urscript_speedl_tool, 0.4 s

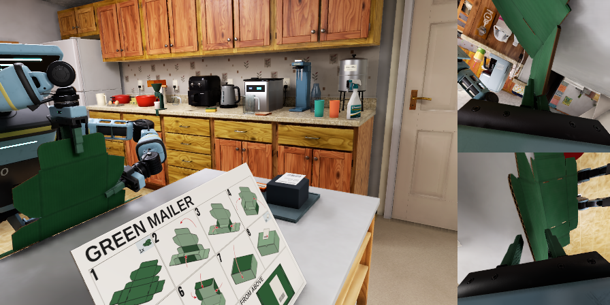R -458 203 890, 0 100 0, -83 0 55, 45. L -425 388 999, -57 25 -78, 82 24 -52, 2. Base. Camera 469, -1 25 97, 100 3 0

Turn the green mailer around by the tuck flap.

speedl(in_tool([0.010, 0.011, -0.156, 0.00, 0.00, 0.00]), a=5) # right
rq_move(151) # right
speedl(in_tool([0.000, 0.000, 0.000, 0.00, 0.00, 0.00]), a=5) # left
rq_move(255) # left
set_base([0.000, 0.000, 0.000])
